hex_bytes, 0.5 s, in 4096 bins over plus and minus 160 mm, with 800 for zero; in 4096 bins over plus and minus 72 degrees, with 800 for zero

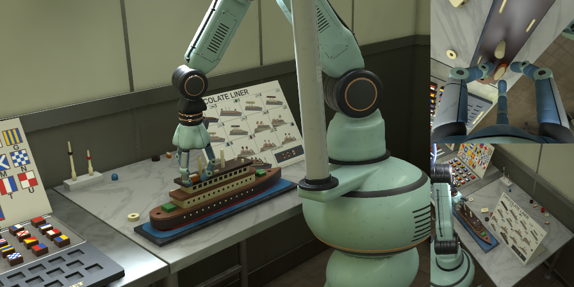R -86 473 1228, -4 100 6, 64 8 -77, 35, tips 0 -25 146, 22 13 147, -23 13 147. Base. Camera 1430, -2 30 95, 100 6 0

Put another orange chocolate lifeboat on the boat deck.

8CB6E94497F67FD84AC4980080E80F80080080080F7FB803800800800
